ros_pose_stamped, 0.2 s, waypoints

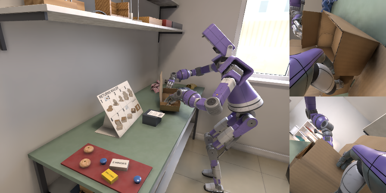R 520 -165 908, 18 55 -82, 2 83 56, 70, tips 15 4 124, 21 88 125, 4 89 125, -13 90 122. L 526 98 847, 66 5 -75, -7 100 0, 0, tips 16 -41 123, 21 -52 126, 5 -52 125, -12 -53 120. Base. Camera 431 1452 1410, 20 -92 -34, -98 -22 2
right_pose: {position: {x: 0.5196, y: -0.1653, z: 0.9084}, orientation: {x: 0.034, y: 0.953, z: 0.290, w: 0.083}}
right_gripper: {position: 0.0696}
right_thumb: {thumb_x: 0.0148, thumb_y: 0.0041, thumb_z: 0.1242}
right_index: {index_x: 0.0206, index_y: 0.0880, index_z: 0.1253}
right_middle: {middle_x: 0.0039, middle_y: 0.0895, middle_z: 0.1249}
right_ring: {ring_x: -0.0125, ring_y: 0.0899, ring_z: 0.1217}
left_pose: {position: {x: 0.5262, y: 0.0975, z: 0.8466}, orientation: {x: -0.033, y: 0.934, z: 0.014, w: 0.355}}
left_gripper: {position: 0.0000}
left_thumb: {thumb_x: 0.0162, thumb_y: -0.0409, thumb_z: 0.1233}
left_index: {index_x: 0.0210, index_y: -0.0525, index_z: 0.1256}
left_middle: {middle_x: 0.0050, middle_y: -0.0524, middle_z: 0.1250}
left_ring: {ring_x: -0.0122, ring_y: -0.0525, ring_z: 0.1196}
base: {forward: 0.0000, left: 0.0000, turn_left: 0.000}

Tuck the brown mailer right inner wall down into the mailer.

right_pose: {position: {x: 0.5202, y: -0.1347, z: 0.8914}, orientation: {x: -0.005, y: 0.968, z: 0.238, w: 0.079}}
right_gripper: {position: 0.0699}
right_thumb: {thumb_x: 0.0150, thumb_y: 0.0047, thumb_z: 0.1244}
right_index: {index_x: 0.0216, index_y: 0.0900, index_z: 0.1253}
right_middle: {middle_x: 0.0039, middle_y: 0.0897, middle_z: 0.1249}
right_ring: {ring_x: -0.0126, ring_y: 0.0897, ring_z: 0.1217}
left_pose: {position: {x: 0.5264, y: 0.0978, z: 0.8456}, orientation: {x: -0.032, y: 0.934, z: 0.015, w: 0.355}}
left_gripper: {position: 0.0004}
left_thumb: {thumb_x: 0.0186, thumb_y: -0.0744, thumb_z: 0.1045}
left_index: {index_x: 0.0188, index_y: -0.0293, index_z: 0.1135}
left_middle: {middle_x: 0.0050, middle_y: -0.0425, middle_z: 0.1198}
left_ring: {ring_x: -0.0120, ring_y: -0.0507, ring_z: 0.1188}
base: {forward: 0.0000, left: -0.0001, turn_left: 0.000}
